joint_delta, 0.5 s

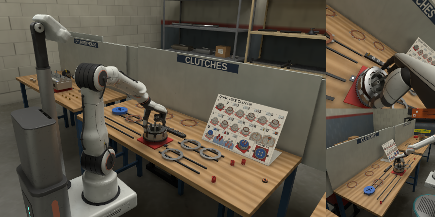R joints -28 -6 124 -46 40 47, 534 188 93, 0 -1 -100, 100 -8 0, 78, tips 21 -1 177, 21 134 178, 9 64 91, -14 60 82, -31 59 74. Torso joints 389. Base. Camera -373 -885 755, 63 69 -36, 75 -67 2

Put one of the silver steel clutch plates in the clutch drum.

R500500501499500501512t500489500i500508500m500499507r500500504l501497504
